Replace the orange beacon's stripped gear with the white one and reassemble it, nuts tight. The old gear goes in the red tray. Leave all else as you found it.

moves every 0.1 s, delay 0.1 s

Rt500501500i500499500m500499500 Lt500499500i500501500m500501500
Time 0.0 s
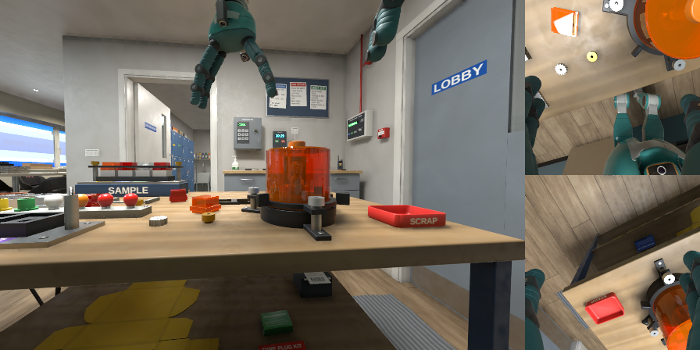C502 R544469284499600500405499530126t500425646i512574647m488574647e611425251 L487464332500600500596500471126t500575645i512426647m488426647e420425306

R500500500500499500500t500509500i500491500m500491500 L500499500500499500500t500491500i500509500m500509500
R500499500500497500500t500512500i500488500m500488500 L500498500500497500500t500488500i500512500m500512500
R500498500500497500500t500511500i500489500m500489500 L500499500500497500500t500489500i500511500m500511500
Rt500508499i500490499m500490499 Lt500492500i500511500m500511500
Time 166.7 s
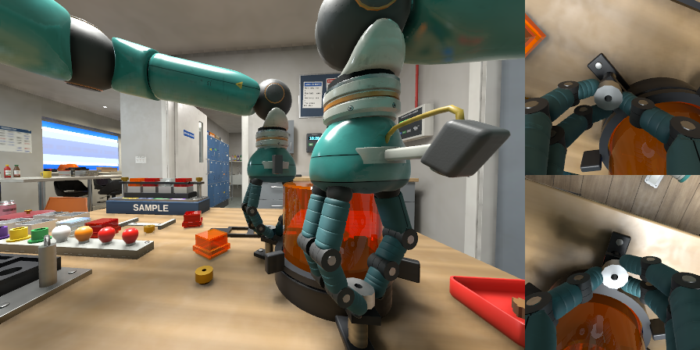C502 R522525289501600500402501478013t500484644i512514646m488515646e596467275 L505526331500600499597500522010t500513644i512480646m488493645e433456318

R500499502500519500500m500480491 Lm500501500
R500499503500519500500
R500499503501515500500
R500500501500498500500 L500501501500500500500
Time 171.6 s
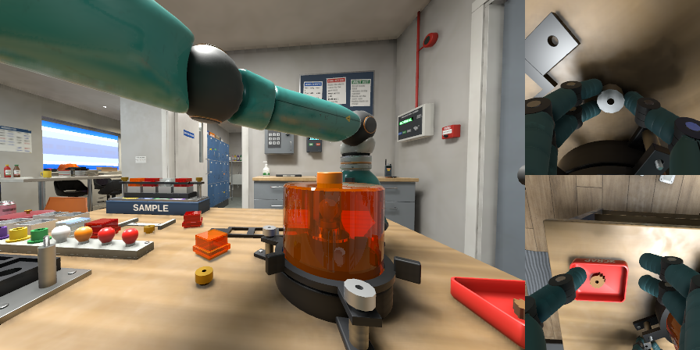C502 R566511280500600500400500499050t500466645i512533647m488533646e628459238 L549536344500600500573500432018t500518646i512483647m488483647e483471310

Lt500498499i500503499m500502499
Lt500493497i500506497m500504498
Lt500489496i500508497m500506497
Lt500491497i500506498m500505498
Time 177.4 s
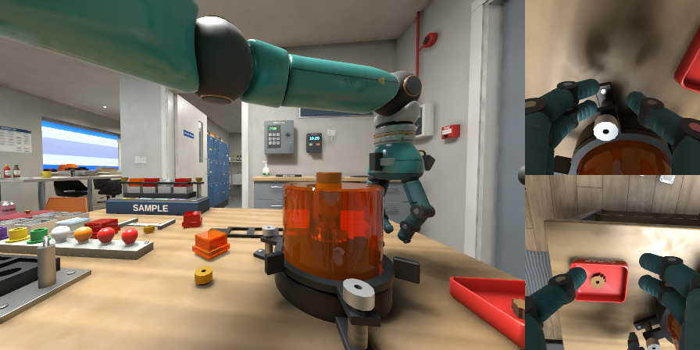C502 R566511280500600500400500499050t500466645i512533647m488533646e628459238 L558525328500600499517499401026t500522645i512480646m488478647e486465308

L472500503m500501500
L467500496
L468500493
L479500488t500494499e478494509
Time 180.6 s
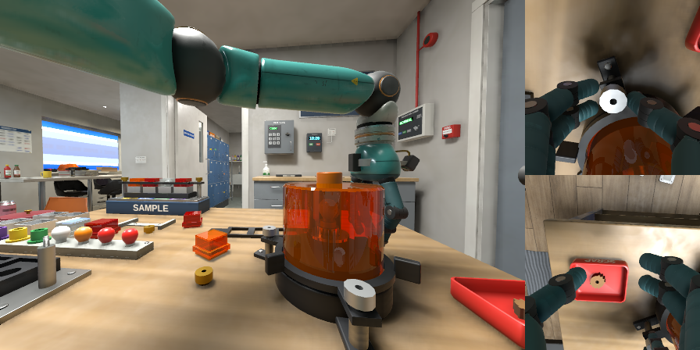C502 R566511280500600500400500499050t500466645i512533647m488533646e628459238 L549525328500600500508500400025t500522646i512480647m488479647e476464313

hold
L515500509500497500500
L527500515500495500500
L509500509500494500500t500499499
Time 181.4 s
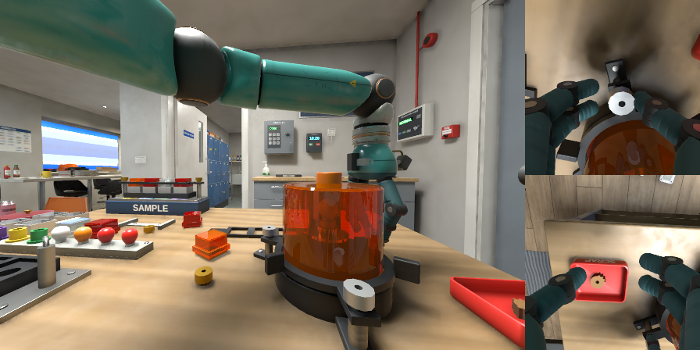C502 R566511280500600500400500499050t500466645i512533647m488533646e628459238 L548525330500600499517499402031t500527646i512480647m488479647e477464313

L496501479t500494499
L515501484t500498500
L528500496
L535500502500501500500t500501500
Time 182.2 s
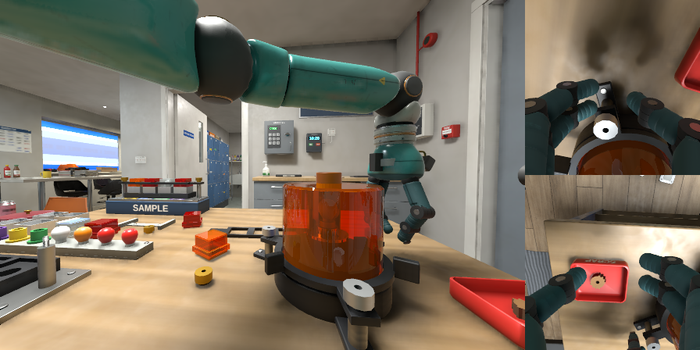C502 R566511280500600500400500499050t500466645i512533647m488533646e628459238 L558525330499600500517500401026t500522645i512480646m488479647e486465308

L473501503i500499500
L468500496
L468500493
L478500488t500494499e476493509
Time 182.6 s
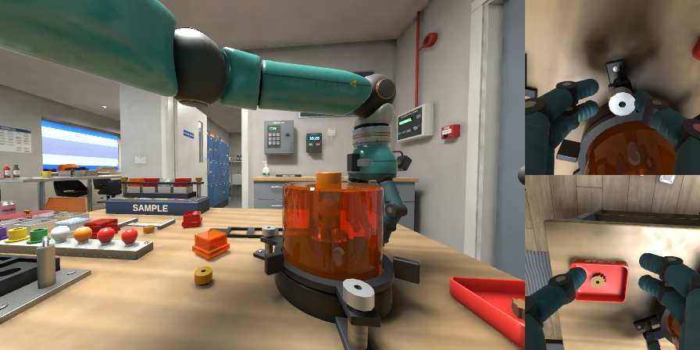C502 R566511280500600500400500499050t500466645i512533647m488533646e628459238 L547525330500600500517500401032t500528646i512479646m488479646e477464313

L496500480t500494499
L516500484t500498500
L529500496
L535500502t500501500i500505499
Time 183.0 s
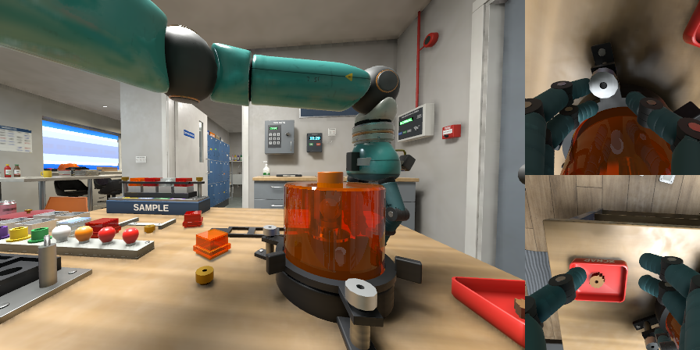C502 R566510280500600500400500499050t500466645i512533647m488533646e628459238 L548525325500600500518500402029t500521645i512473647m488479646e473462314

L532500505i500508499m500501500
L521500513i500503500m500507499
L504500522i500501500
L485500516m500502500
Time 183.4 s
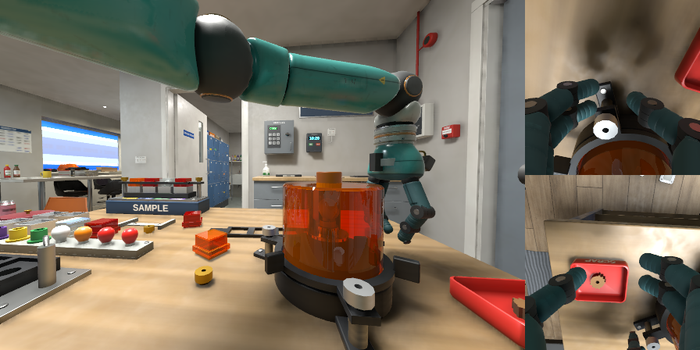C502 R566510280500600500400500499050t500466645i512533647m488533646e628459238 L558525328499600499517499401027t500522645i512480646m488478647e486464308

L472500503
L467500496500503500500
L469501495500505500500
L488501495500505500500t500494499
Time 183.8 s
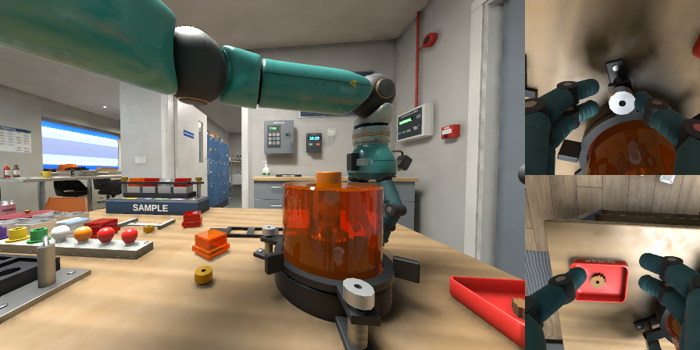C502 R566510280500600500400500499050t500466645i512533647m488533646e628459238 L547525330500600500514500401031t500528646i512480646m488479647e477464313

L511500493500505500500t500493499
L516500493500504501500t500498500
L508500497
hold
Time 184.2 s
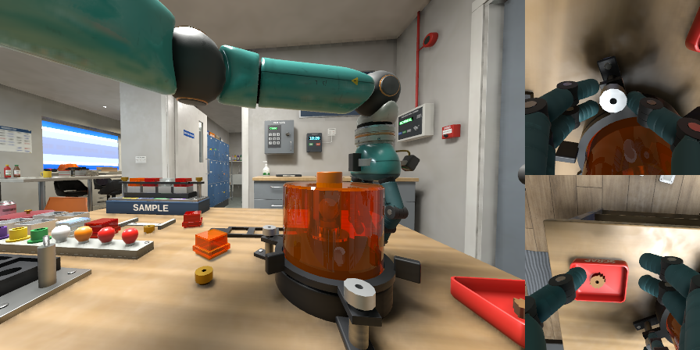C502 R566511280500600500400500499050t500466645i512533647m488533646e628459238 L549525328500600500508500400025t500521646i512480646m488479647e476464313

hold
hold
hold
L516500508500498500500
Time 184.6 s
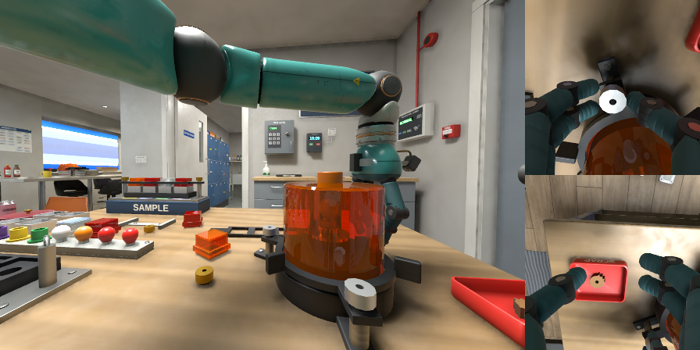C502 R566510280500600500400500499050t500466645i512533647m488533646e628459238 L550525328500600500508500400025t500522646i512480646m488479647e477464313

L526499515500495500500
L509500510500494500500
L482500501500495500500
L467500498
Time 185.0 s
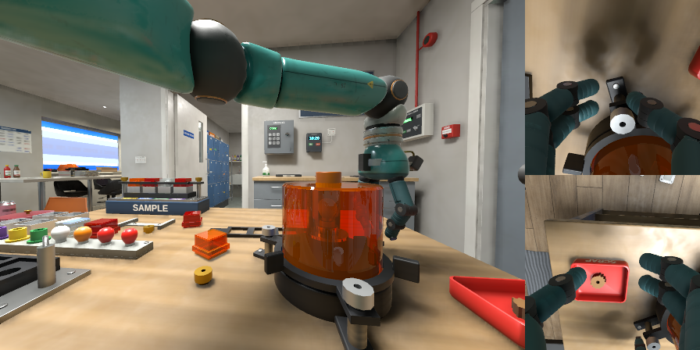C502 R566511280500600500400500499050t500466645i512533647m488533646e628459238 L554525332499600500515500401026t500522646i512480646m488479647e484465309

L467500494500498500500
L478501488t500494498
L497501479t500494498
L516501484t500499499
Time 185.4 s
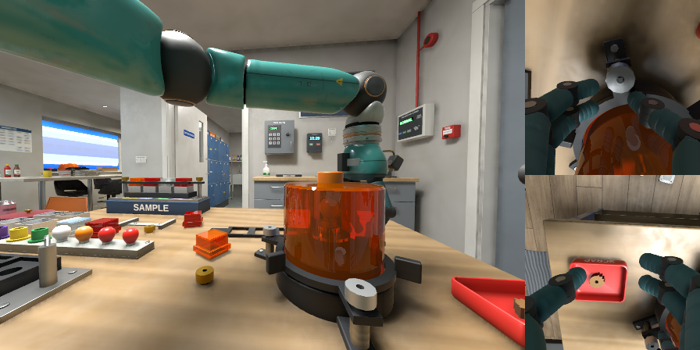C502 R566510280500600500400500499050t500466645i512533647m488533646e628459238 L544525328500600500518500402027t500523646i512480646m488479647e471463315

L528500497
L534500502
L533500505i500507499
L521499513i500502500
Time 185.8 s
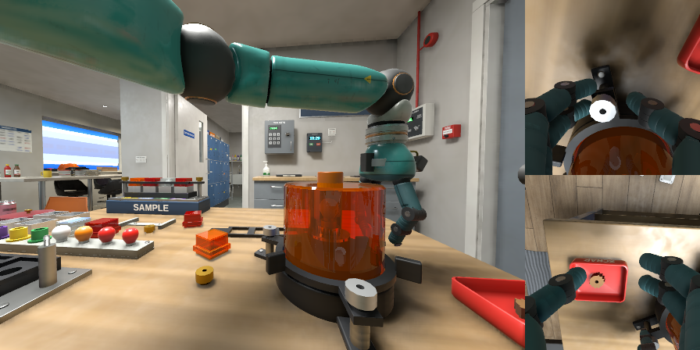C502 R566510280500600500400500499050t500466645i512533647m488533646e628459238 L555525326500600500518500402029t500522645i512478647m488473648e480464311

L503500521
L484500516
L473500503
L468500496
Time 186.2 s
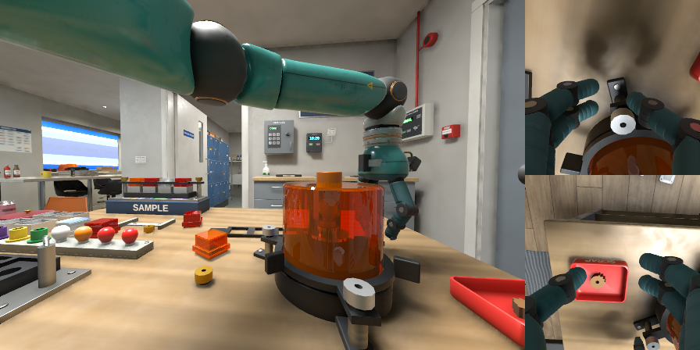C502 R566510280500600500400500499050t500466645i512533647m488533646e628459238 L554525332500600499517499402026t500522645i512479647m488479647e484465309

L467500493t500499500
L478500488t500494499e476493509
L496500480t500494499
L516501484t500498500
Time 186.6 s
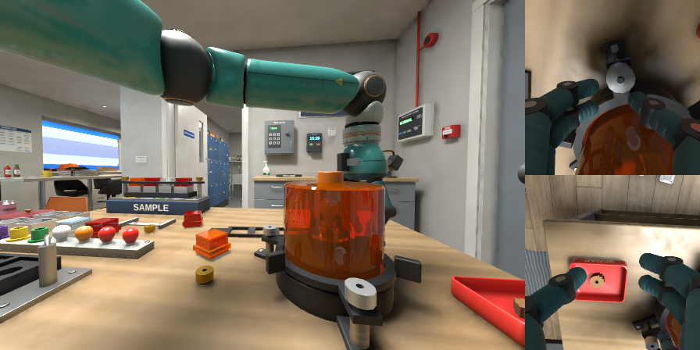C502 R566510280500600500400500499050t500466645i512533647m488533646e629459238 L544525327500600500517500402027t500523645i512479647m488479647e471463315

L529500496
L535500502
L533500505t500501500i500507498
L521500513i500503499
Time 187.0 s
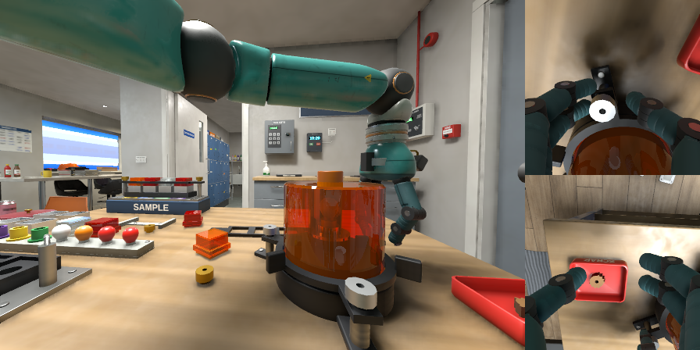C502 R566510280500600500400500499050t500466645i512533647m488533646e628459238 L555525326500600499518500402029t500522645i512478647m488473648e480463311

L503500522i500501500m500505499
L484500516m500501499
L473500503i500499500
L468500496
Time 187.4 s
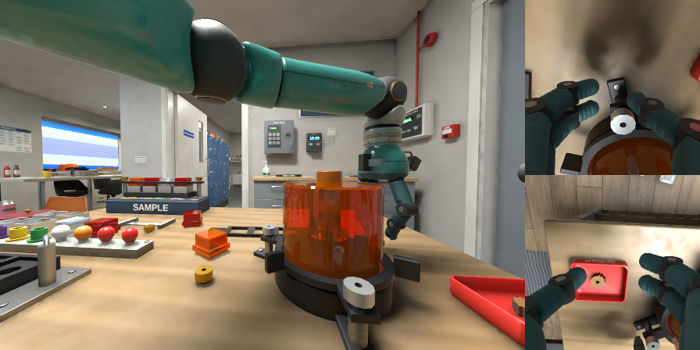C502 R566510280500600500400500499050t500466645i512533647m488533646e628459238 L554525332500600499517499402026t500522645i512479647m488480646e484464309

L467500493500499501500
L476501487500492501500t500494499m500500501
L495500481500486500500t500493499
L512500490499482501500t500498499
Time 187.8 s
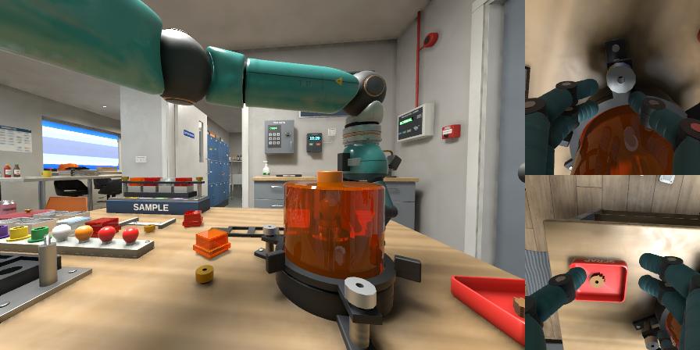C502 R566510280500600500400500499050t500466645i512533647m488533646e629459238 L544525327501600500525500403027t500523646i512479647m488479647e471462315

L520500506499479501500t500499500
L515500509500469500500t500501500
L505500504500461500500
L500500501500472500500i500501500
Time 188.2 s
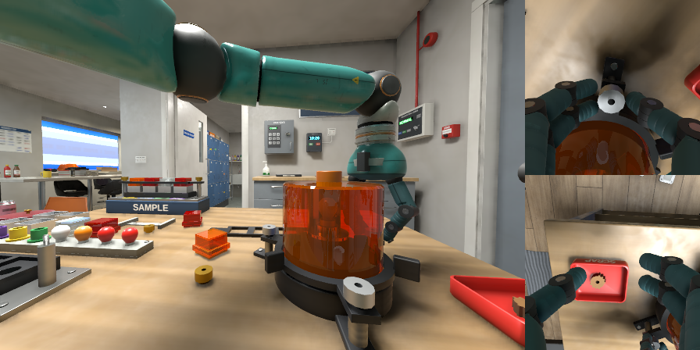C502 R566510280500600500400500499050t500466645i512533647m488533646e628459238 L550525328500600500560500420026t500522645i512478647m488479647e476463313

L499500500500489500500
L500500500
hold
Lt500496500i500504500m500505500
L501501500500501500500t500495500i500505500m500506500
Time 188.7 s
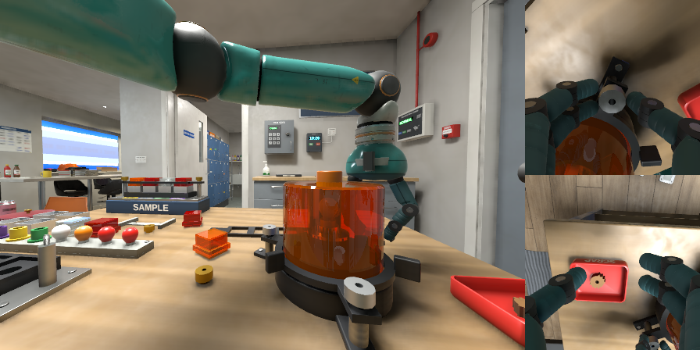C502 R566510280500600500400500499050t500466645i512533647m488533646e628459238 L550525328500600500573499432026t500522645i512479647m488479647e477462313

L502502500500502500500i500505500m500506499
L501502500t500501500i500505500m500506499
Li500505500m500501499
Lt500501500i500505500
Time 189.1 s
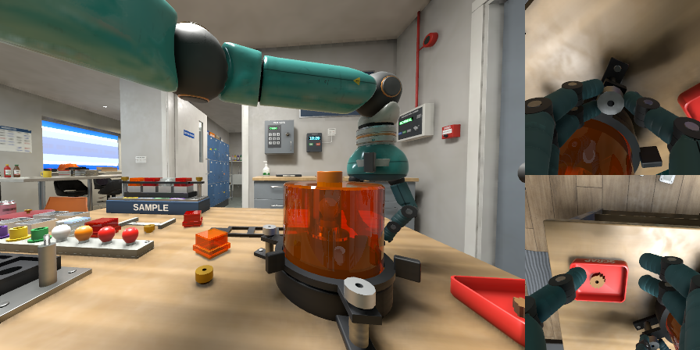C502 R566510280500600500400500499050t500466645i512533647m488533646e628459238 L550525328500600500572500431018t500519646i512484647m488483647e477463313

L501501500500501500500t500493498i500504498m500505498
L501501499500507500500t500483494i500511495m500513496
L501501499500514500500t500475488i500518491m500520492
L500500499500517500500t500474487i500520491m500522491
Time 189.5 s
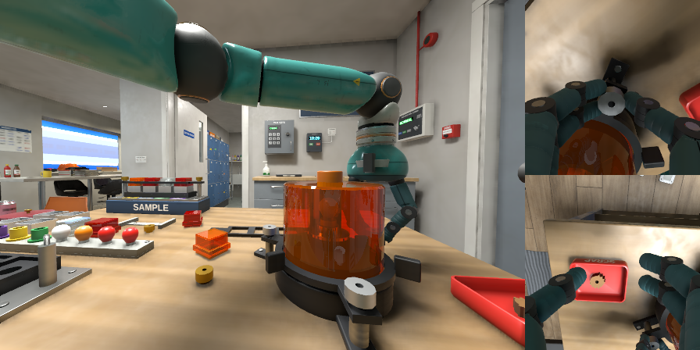C502 R566510280500600500400500499050t500466645i512533647m488533646e628459238 L550525328500600500569500428015t500517645i512487646m488484646e477463312

L500500500500518500500
L500500500500519500500i500520491
L500500500500520499500
L500500500500519499500
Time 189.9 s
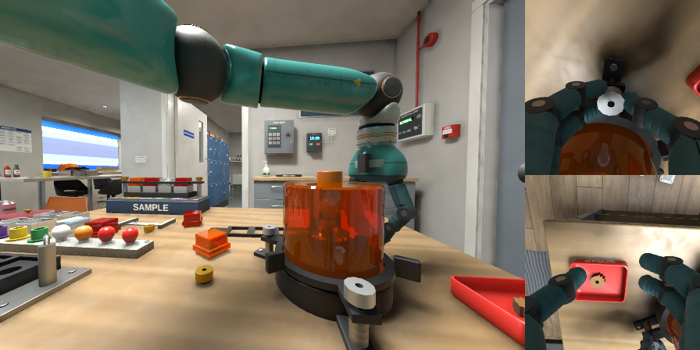C502 R566510280500600500400500499050t500466645i512533647m488533646e628459238 L550525328500600500551500414013t500516645i512487646m488485646e477463313

L500500500500518500500
L500500500500514500500
L501500500500510500500
L501500500500507500500
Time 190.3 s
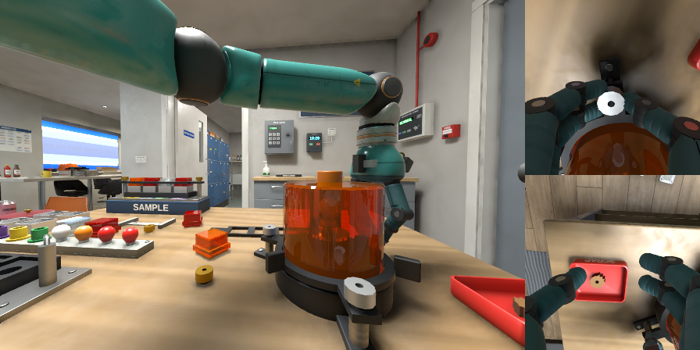C502 R566510280500600500400500499050t500466645i512533647m488533646e628459238 L550525328500600500525500403013t500516645i512487646m488486646e477464313

L501500500500507500500
L501500500500507500500
L500500500500507499500
L501500500500507499500
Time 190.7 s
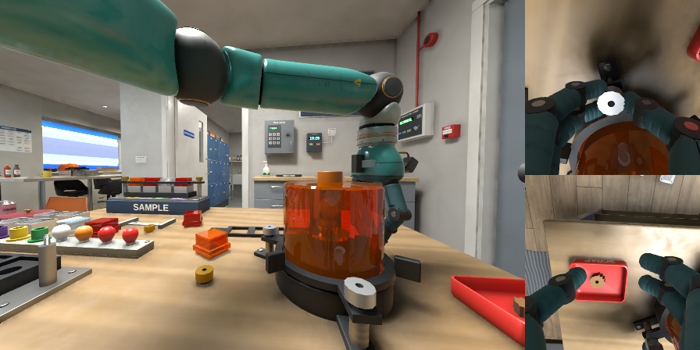C502 R566510280500600500400500499050t500466645i512533647m488533646e628459238 L550525328499600500516500401013t500516645i512487646m488486646e477464313

L501500500500507500500
L501500500500507500500
L501500500500507500500
L501500500500508500500
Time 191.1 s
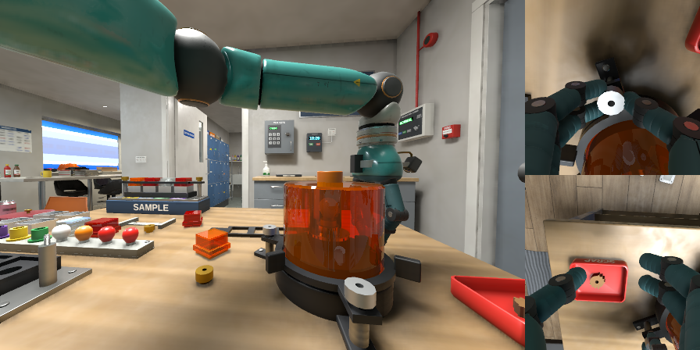C502 R566510280500600500400500499050t500466645i512533647m488533646e628459238 L550525328500600500507500400013t500516645i512487646m488486646e477464313

L501500500500508500500
L501500500500507500500
L501500500500507499500
L500500500500499500500
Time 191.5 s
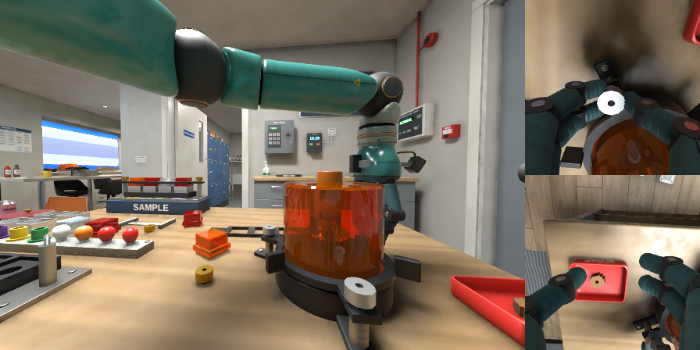C502 R566510280500600500400500499050t500466645i512533647m488533646e628459238 L550525328499600500499500400013t500517645i512486646m488486646e477464313

hold
hold
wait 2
L501500500500500500500t500484493i500513495m500513495
L500500500500499500500t500497499i500502499m500502499
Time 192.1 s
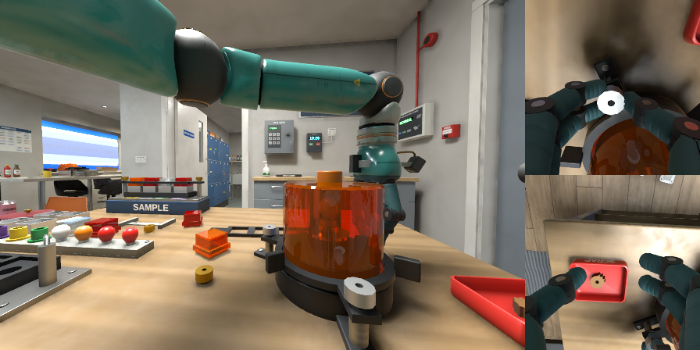C502 R566510280500600500400500499050t500466645i512533647m488533646e628459238 L550525328499600500499500400013t500516645i512486646m488486646e477464313

Lt500501500i500499500m500499500
L500499500t500502500i500498500m500498500
L500490500t500503500i500497500m500497500
L500479500500501500500t500506500i500492500m500493500
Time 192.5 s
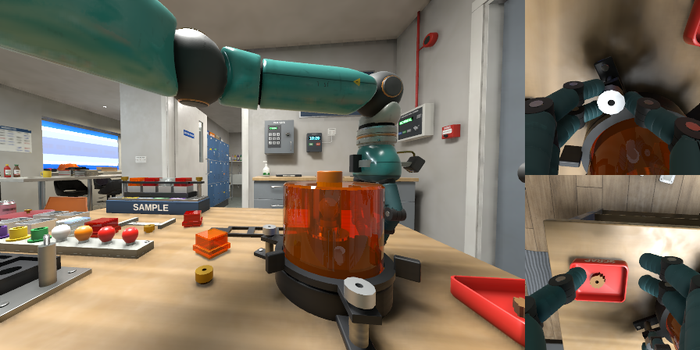C502 R566510280500600500400500499050t500466645i512533647m488533646e628459238 L549525328499600500501500400018t500519645i512484647m488484646e477464313

L496465499t500515500i500483500m500483500
L490457497500501500500t500519500i500480500m500480500
L486451496t500514500
L484451495t500507500m500492500
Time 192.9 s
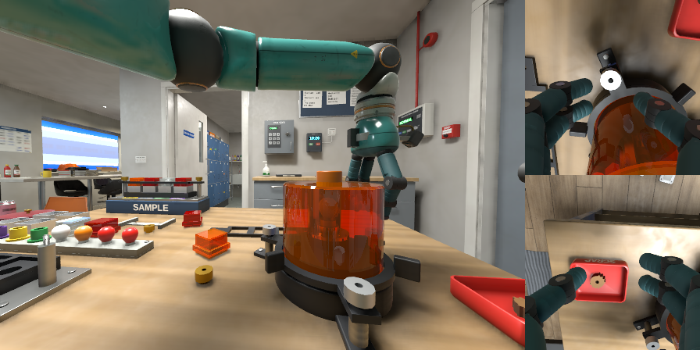C502 R566510280500600500400500499050t500466645i512533647m488533646e628459238 L548512327500600500499500400045t500532645i512470647m488470647e475457313

L476455493
L467463490
L458477487
L452490485
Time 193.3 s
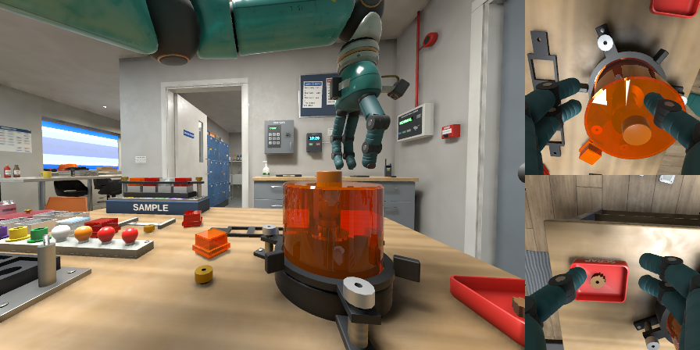C502 R566510280500600500400500499050t500466645i512533647m488533646e628459238 L537493324500600501499501400060t500539645i512462647m488462647e465447313

L449498484
L448502484e448498503
L448505484e449500499
L449506484e449499495
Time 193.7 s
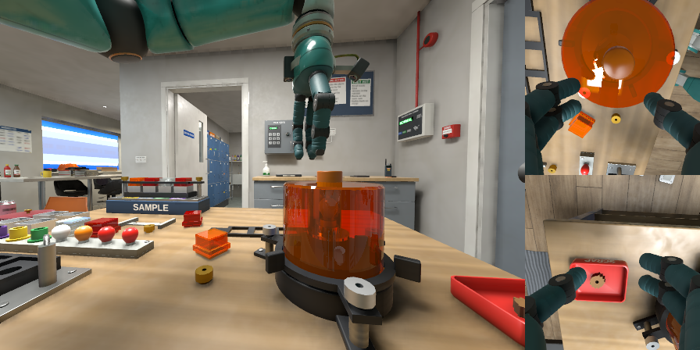C502 R566510280500600500400500499050t500466645i512533647m488533646e628459238 L517490317500600501499501400060t500539645i512462647m488462647e443445315

L449507484
L449505485499500500500
L451507485
L455506486
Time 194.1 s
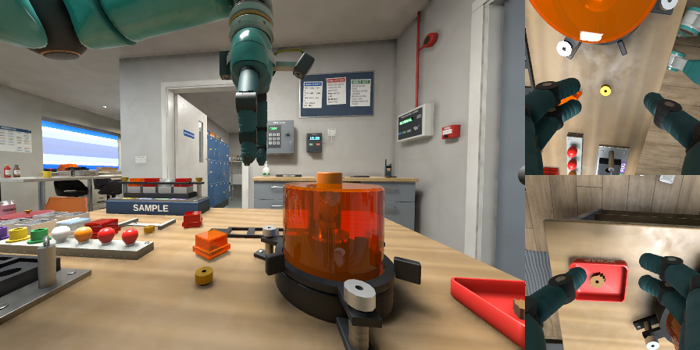C502 R566511280500600500400500499050t500466645i512533647m488533646e628459238 L497493310500600501499501400060t500539645i512462647m488462647e421446312

L466504489
L478503493
L489502497
hold
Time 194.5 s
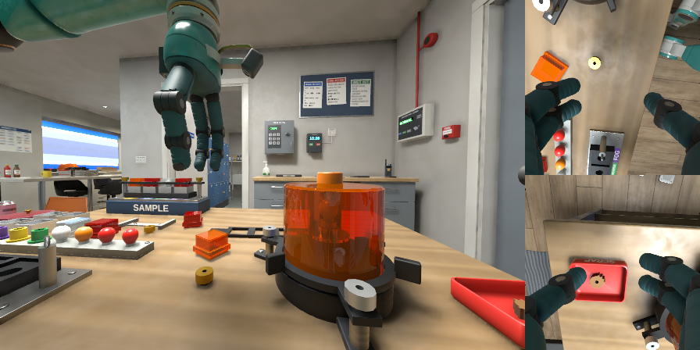C502 R566511280500600500400500499050t500466645i512533647m488533646e628459238 L481495305501600500499500400060t500539645i512462647m488462647e406448305

hold
hold
hold
hold
